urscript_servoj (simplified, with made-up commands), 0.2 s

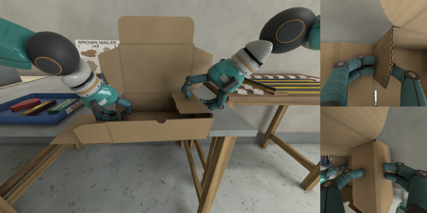R joints 71 64 -61 108 -106 43 -26, 540 -105 69, 37 54 -76, 5 -83 -56, 41, tips 0 -30 130, 12 26 130, -12 29 131. L joints 80 61 -80 111 -133 52 -1, 540 133 12, 49 -22 -84, 2 -96 27, 0, tips 0 12 129, 12 -3 130, -12 -6 128. Torso joints 447. Base. Head 0 26. Camera 195 0 220, 90 0 -44, 0 -100 0
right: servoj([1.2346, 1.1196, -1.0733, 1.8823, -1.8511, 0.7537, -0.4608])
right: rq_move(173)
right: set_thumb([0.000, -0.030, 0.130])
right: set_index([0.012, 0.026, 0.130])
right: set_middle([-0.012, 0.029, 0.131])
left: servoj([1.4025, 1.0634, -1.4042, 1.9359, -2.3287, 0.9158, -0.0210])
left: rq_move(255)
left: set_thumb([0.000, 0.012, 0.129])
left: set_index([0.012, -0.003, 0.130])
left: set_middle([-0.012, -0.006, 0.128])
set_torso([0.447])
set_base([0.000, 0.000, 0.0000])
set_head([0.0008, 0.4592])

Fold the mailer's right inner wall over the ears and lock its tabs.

right: servoj([1.2735, 1.0733, -1.1115, 1.8929, -2.0399, 0.8610, -0.3297])
right: rq_move(177)
right: set_thumb([0.000, -0.028, 0.128])
right: set_index([0.012, 0.027, 0.129])
right: set_middle([-0.012, 0.027, 0.130])
left: servoj([1.3702, 1.0576, -1.4054, 1.9144, -2.3525, 0.8727, -0.0069])
left: set_thumb([0.000, -0.003, 0.119])
left: set_index([0.012, 0.008, 0.123])
left: set_middle([-0.012, 0.006, 0.122])
set_torso([0.446])
set_base([0.000, 0.000, 0.0003])
set_head([-0.0010, 0.4587])
